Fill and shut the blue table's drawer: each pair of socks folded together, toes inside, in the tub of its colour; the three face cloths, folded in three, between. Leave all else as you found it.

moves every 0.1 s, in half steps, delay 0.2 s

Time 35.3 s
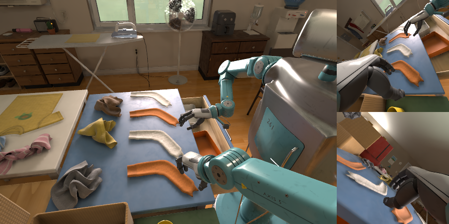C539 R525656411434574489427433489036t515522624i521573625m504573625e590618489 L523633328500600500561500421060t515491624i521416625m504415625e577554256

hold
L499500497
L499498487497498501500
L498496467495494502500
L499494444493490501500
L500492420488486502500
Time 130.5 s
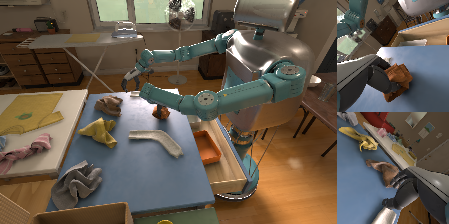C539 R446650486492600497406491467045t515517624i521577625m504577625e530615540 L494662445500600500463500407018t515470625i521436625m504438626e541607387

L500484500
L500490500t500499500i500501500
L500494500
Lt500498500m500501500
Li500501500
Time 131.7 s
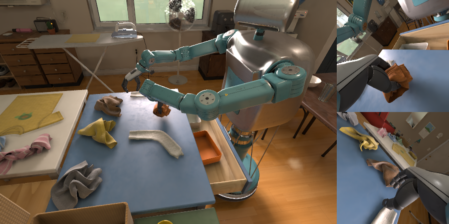C539 R448651487492600497406492467045t515517624i521577625m504577625e531615541 L495658446500600501464501407013t515468625i521439625m504441626e542605387

B469476501
B480484500
hold
hold
hold
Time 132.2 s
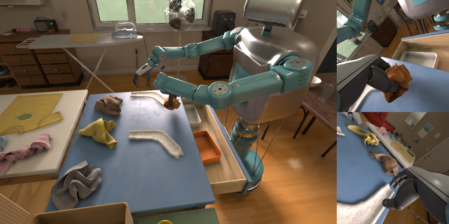C539 R462650501491600497406491467045t515517624i521577625m504577625e544615555 L509658461500600500464500407011t515467624i521440626m504442625e555605401

hold
hold
hold
hold
hold
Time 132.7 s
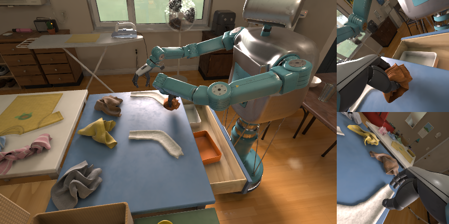C539 R461650500492600497406491467045t515517624i521577625m504577625e544615555 L508658460500600500464500407011t515467624i521440626m504442625e555605401

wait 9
L504496491500498500500
L511492479500494500500
L521488459500488500500
L531484444500482500500
L539484436500480500500
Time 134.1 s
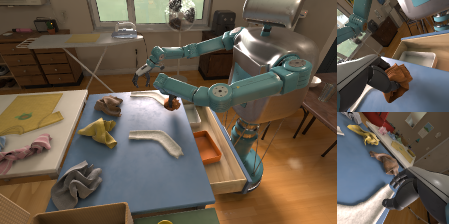C539 R461650500492600497406491467045t515517624i521577625m504577625e544615555 L509657458500600500465500406011t515467624i521440626m504442625e556605397

L541486437500480500500
L540488439501480498500e543496416
L541490441501480498500
L545494443501480498500
L546496445500482500500
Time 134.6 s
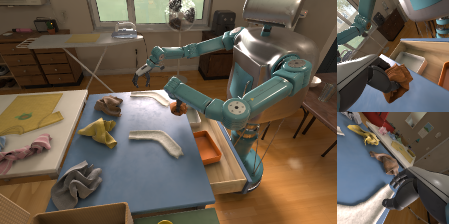C539 R461650500492600497406491467045t515517624i521577625m504577625e544615555 L519653442499600500483500402011t515467624i521440626m504442625e565606373

L546500445500482500500
L548502446499480497500
L550506447499480497500
L551506449500480500500
L554510451500480500500
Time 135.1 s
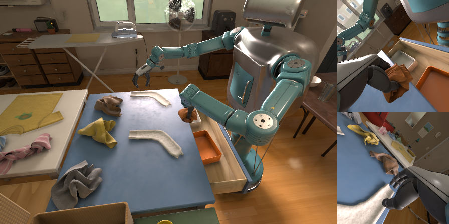C539 R461650500492600497406491467045t515517624i521577625m504577625e544615555 L531653427500600500501500400011t515467624i521441626m504442625e581606355

L556512452500480500500
L557514454501482498500
L557516456501482498500
L543514468501486498500
L527508481500492500500
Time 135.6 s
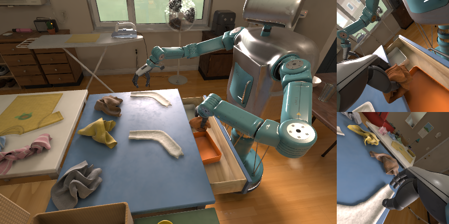C539 R461650500492600497406491467045t515517624i521577625m504577625e544615555 L546655414500600500519500402010t515467624i521441626m504442625e600603342

L512504492
hold
hold
hold
hold
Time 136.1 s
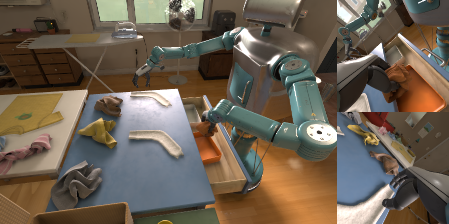C539 R461650500492600497406491467045t515517624i521577625m504577625e544615555 L552657409500600500526500403010t515467624i521441626m504442625e610601339

L500500500500498500500
hold
L502508501
L503518503
L506534507e497506503
L510546508
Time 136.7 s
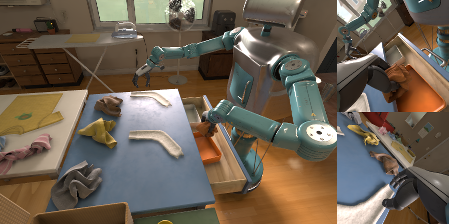C539 R461650500492600497406491467045t515517624i521577625m504577625e544615555 L552658409500600500527500404010t515467624i521441626m504442625e610601339

L507552505
L504556502
L500558500
L500558500
L500556500
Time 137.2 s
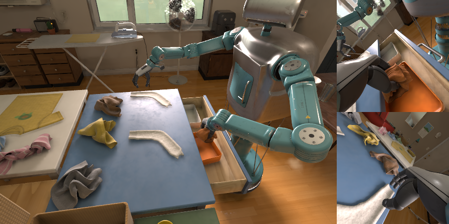C539 R461650500492600497406491467045t515517624i521577625m504577625e544615555 L554671410500600500527500404010t515467624i521441626m504442625e609605340

L498554499
L496548498
L494542500
L492536499
L488532497
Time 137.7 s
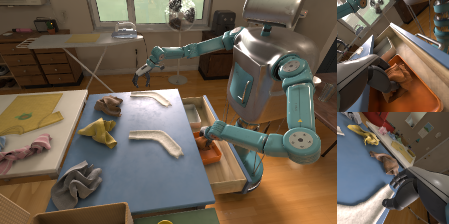C539 R461650500492600497406491467045t515517624i521577625m504577625e544615555 L553686410500600500527500404010t515467624i521441626m504442625e608611343

L491528496
L494526498
L496524498
L496520498
L498514499
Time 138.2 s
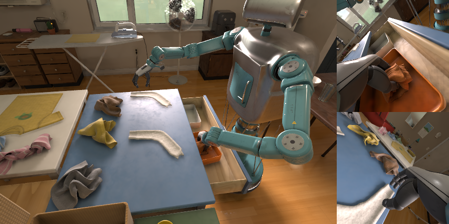C539 R461650500492600497406491467045t515517624i521577625m504577625e544615555 L551694410500600500527500404010t515467624i521441626m504442625e606615345

L500508500
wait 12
Lt500502501i500496501m500497501
Lt500516502i500483502m500482502
Lt500530501i500468501m500468501
Lt500533500i500467500m500466500
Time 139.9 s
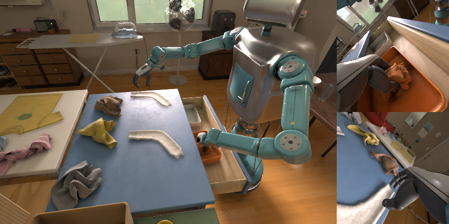C539 R461650500492600497406491467045t515517624i521577625m504577625e544615555 L551695410500600500527500404010t515467624i521441625m504442625e605617346

Lt500531497i500468497m500472498
Lt500513498i500479496m500481497
Lt500503499i501486496m500487498
Li501495498
Li500505501m500497500
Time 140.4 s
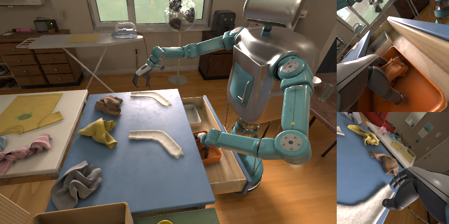C539 R461650500492600497406491467045t515517624i521577625m504577625e544615555 L551696409499600501527501404088t515504624i521400624m504402624e605617346

Li500508503m500501501
Li500507502m500503501
Li500505502m500505502
Li500505501m500505502
Lm500506502
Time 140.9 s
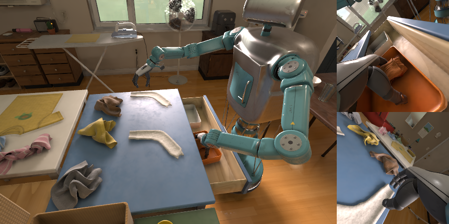C539 R461650500492600497406491467045t515517624i521577625m504577625e544615555 L551696410499600501527501404089t515503624i521401625m504397624e605617346

Lm500506501
Li500502501m500506501
Lm500506501
hold
Lm500505501
Li500500499
Lm500504500
hold
Li500499500
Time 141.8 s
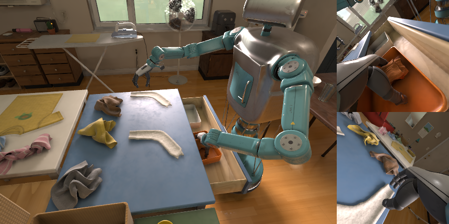C539 R461650500492600497406491467045t515517624i521577625m504577625e544615555 L550695410499600501527502404083t515503624i521405626m504404626e605617346

Li500499500
Li500499500
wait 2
Li500499500
Lt500504501i500495500m500497501
L501502498i500494500m500496501e492494499
L501498498i500495500m500495501
L500494500i500499500
L500492504i500502500m500497500
L500492511
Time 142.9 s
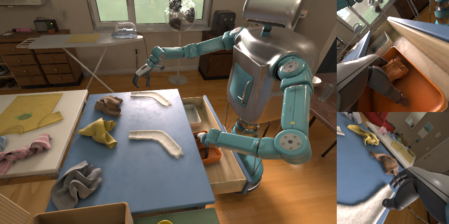C539 R461650500492600497406491467045t515517624i521577625m504577625e544615555 L551695410500600501527501404093t515507625i521397625m504401626e605616346

L500492517m500500499
L499494519
L500492515
L501486509
L502478505
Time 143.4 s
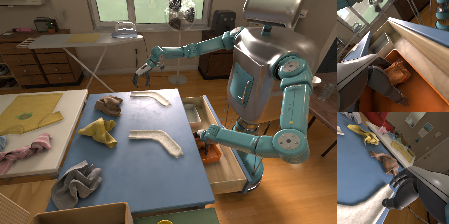C539 R461650500492600497406491467045t515517624i521577625m504577625e544615555 L551693413500600500527500404092t515507625i521400625m504400625e604616346

L501472503
L503466503
L504460502
L503454499
L502446496
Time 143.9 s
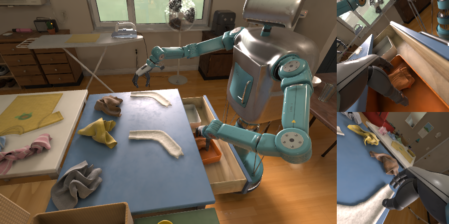C539 R461650500492600497406491467045t515517624i521577625m504577625e544615555 L551686414500600500527500404092t515507625i521400625m504400625e604614345

L503438493
L505432487
L505438487
L504454491
L502474496
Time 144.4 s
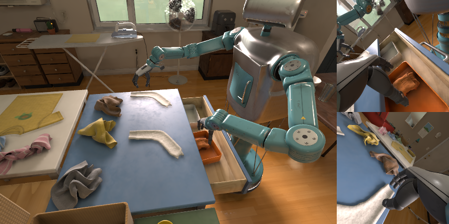C539 R461650500492600497406491467045t515517624i521577625m504577625e544615555 L552670412500600500527500404092t515507625i521400625m504400625e607607341

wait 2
L500500500
hold
R500500496t500506500i500495500m500495500 L497498501t500496500i500506500m500506500
R502502490500502500500t500512500i500489500m500489500 L494494504500498500500t500490500i500512500m500511500
R502504479501504498500t500506500i500497500m500499500 L487484510500494500500t500490500i500512500m500512500
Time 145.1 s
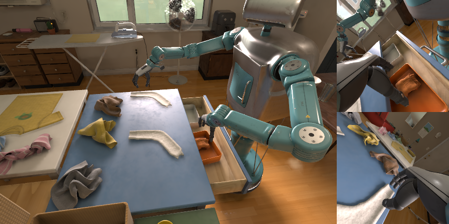C539 R461650500492600497406491467044t515517624i521577625m504576625e544615555 L553665411500600500527500404092t515507625i521400625m504400625e608604340

R504504465502506496500t501517496i500490497m500495498 L480474518500490500500t500491499i500512500m500512500
R505504457502508496500t500502500i500496500m500496500 L475470524500488500500t500490499i500512500m500512500
R505506455502510496500t500506499i500495500m500497500 L474472526500486500500t500490500i500512500m500512500
R507506455502510496500t502517495i499488497m500493499 L472476525500486500500t500488500i500512500m500512500e470496510
R507506455502508496500t500497500i500501500m500501500 L472482527500486500500t500489500i500512500m500512500
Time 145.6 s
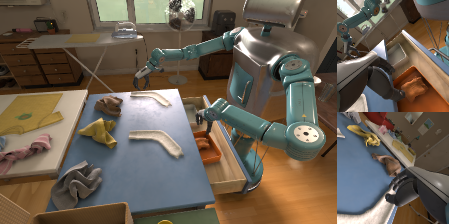C539 R462651492494600498404494472020t515531623i521565625m504567625e542615549 L548660416500600500534500406056t515491624i521420625m504419625e604604341

R507506457502506496500t500505499i500496499m500497499 L470488527500486500500t500490500i500505500m500507500
R506506459502506496500t499488503i501507502m500501501 L471492529502484501500t500490500i500505500m500505500
R508506460502506496500 L471494529501484503500t500498499i500504499
R508506460502506496500 L468496530501486503500t501486496i499513497m500507498
R509504461499506497500 L468496532503486503500t500497500i500501500m500501500
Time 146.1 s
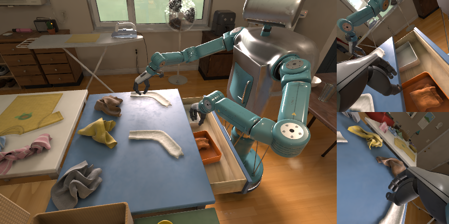C539 R464653481498600500402498479015t516533623i521562624m504565625e540615539 L540656423500600500547500412027t515475624i521433626m504433625e596605345

R509504463499506497500 L468496532504484502500t500492499i500503499m500502499
R511506463501506498500 L468496532502484501500t499505502i500494502m500498501
R511506463502508496500 L466498531501484503500t499503501i500496501
R508504469 L471500529501486503500
R505502478501504498500 L481500520502490501500
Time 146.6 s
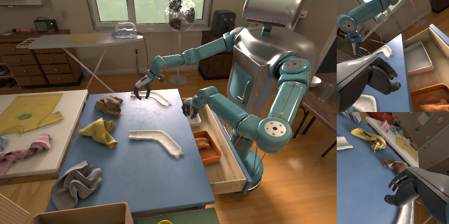C539 R466654471500600500401500484022t515528624i521565625m504565625e539615529 L531655432499600502559502419019t515470624i521437625m504435625e588608351

R503502488 L489500511
R502500496 L496500505
hold
hold
hold
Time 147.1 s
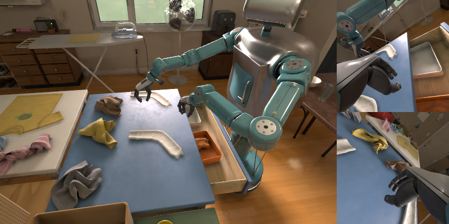C539 R467655466502600501401502487022t515528624i521565625m504565625e539615524 L528655436498600503564503423022t515471624i521435625m504435625e583610355

B502497500
B506487500
B512473500
B518461501
B522453501
B523449501
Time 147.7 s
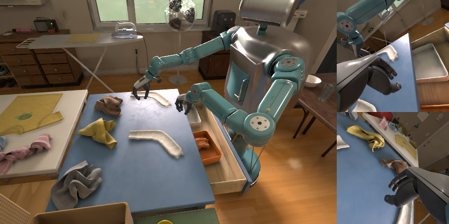C539 R463655473502600501401502487022t515528624i521565625m504565625e535615529 L523655443498600503563504423022t515472624i521435625m504435625e580610360

B522451500
B519457500
B515468501
B509481501
hold
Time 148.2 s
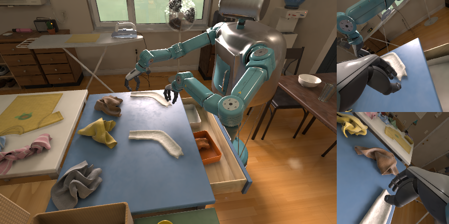C539 R446655498502600500401502487022t515528624i521565625m504565625e519615553 L507655467498600503564503423022t515472624i521435625m504435625e564610384

hold
hold
hold
hold
hold
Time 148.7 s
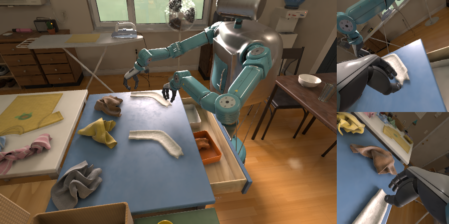C539 R445655499502600500401502487022t515528624i521565625m504565625e516615557 L505655469498600503564504423022t515472624i521435625m504435625e561610388

R500500500
hold
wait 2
R500504500 L498504504
R497512501 L495512511500502500500
R495522502500502500500 L492522519
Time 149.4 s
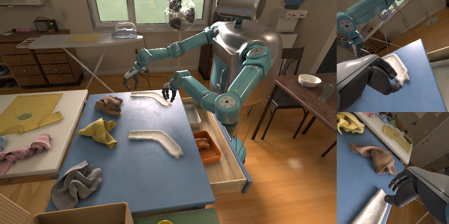C539 R445655500502600500401502487022t515528624i521565625m504565625e516615558 L505655469498600503564504423022t515472624i521435625m504435625e561610388

R493528501500504500500 L490528524500504500500
R493530501500504500500 L491530522
R496528500499504502500 L493528517498504499500
R497526501 L497524507
R499522502500502500500 L498522504
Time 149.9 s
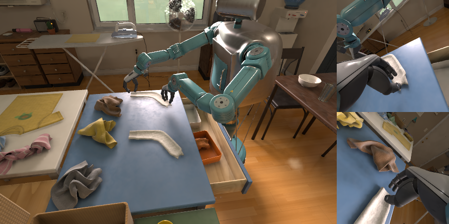C539 R443661500502600500401502489022t515528624i521565625m504565625e517616556 L503661474498600503562503421022t515472624i521435625m504435625e558614393

R500520500 L500520500
R501518498 L500518500
R500514500 L500512500
R500508500 L500506500
L500504500
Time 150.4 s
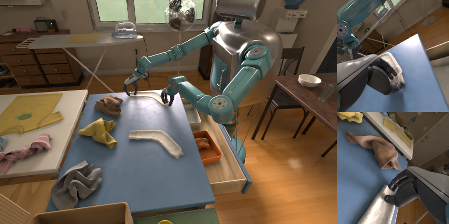C539 R443667500502600500400502490022t515528624i521565625m504565625e518618555 L503667475499600502561502421022t515472624i521435625m504435625e558616394

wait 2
Rt500502500i500498500m500498500 Lt500497500i500502500m500503500
Rt500504500i500496500m500495500 Lt500495500i500505500m500505500
Lm500505500
Rt500504500i500496500m500495500 Lt500496500i500505500m500505500
Rt500503500i500496500m500495500 Lt500496500i500505500m500505500
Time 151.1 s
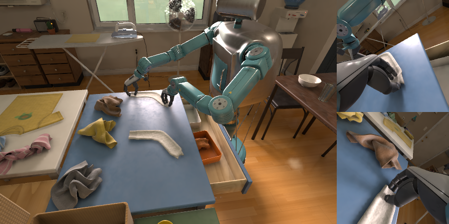C539 R443667500502600500400502490019t515529624i521564625m504563625e518618555 L503667475498600502561503421017t515469624i521437625m504437625e558617394

Rt500504500i500496500m500495500 Li500505500m500505500
Rt500504500i500496500m500495500 Lt500496500i500506500m500505500
Rt500504500i500496500m500495500 Lt500496500i500506500m500505500
Rt500505500i500495500m500495500 L501502498500500500500t500496500i500506500m500505500
Rt500505500i500495500m500495500 Lt500496500i500507499m500505500
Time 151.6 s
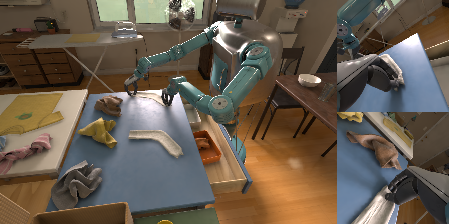C539 R443667500502600500400502490008t515533624i521558625m504555625e518618555 L503667475498600502561503421004t515464624i521444626m504445625e558617394

Rt500506500i500495500m500495500 Lt500496500i500507498m500505500
Rt500506500i500495500m500496500 Lt500495500m500504500
Rt500507500i500495499 Lt500494500i500503499
Rt501511497i499493498m500495498 Lt500493499
Rt503527489i497483493m501490495 Lt501491497i499506498m500503499
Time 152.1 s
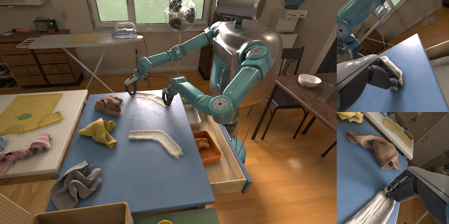C539 R443667500501600500400501490000t515537625i522552626m504549626e518618555 L503667475498600502561503421000t515460625i521451625m504452626e558617394

Rt505540479i496474487m501486492 Lt503476489i497516493m501508495
Rt505543476i495473485m501486491 Lt506464480i496525487m501513492
Lt506462477i495526485m501513491
Rt506542476 Li494524486m500513492
Lt507466479i495524486
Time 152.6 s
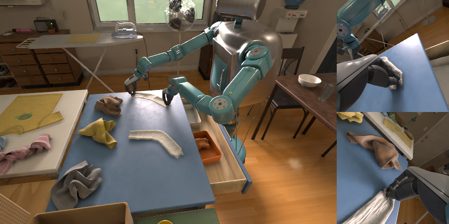C539 R443667500501600500400501490000t515539625i522548625m505547626e518618555 L503667474498600502561503421000t514454624i523453625m505454625e558617394

Lt507467480
hold
hold
Rt507540477
hold
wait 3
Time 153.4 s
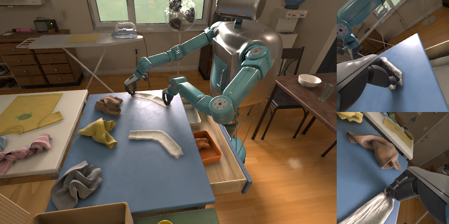C539 R443667500501600500400501490000t513542624i522547625m504549626e518618555 L503667475498600502561503421000t513452623i522454624m504454625e558617394

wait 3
R500500500 L497498501
R502496501 L497494501
R502486501 L497486503
R502478501 L497478503
R503474499 L495474502
R503476499 L495476502
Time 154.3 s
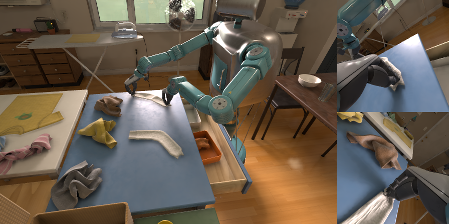C539 R443666500502600500400502490000t513542624i522547625m504550626e518618555 L503666475498600502561503421000t514452623i522454624m504454625e558616394

R503476499 L497476503
R503478499 L497476503t502504501i499496501m500496500
R502482501 L497482503
R502488501 L497490501t502499500i499500500m500498500
Lt504478490i498517492m500506496
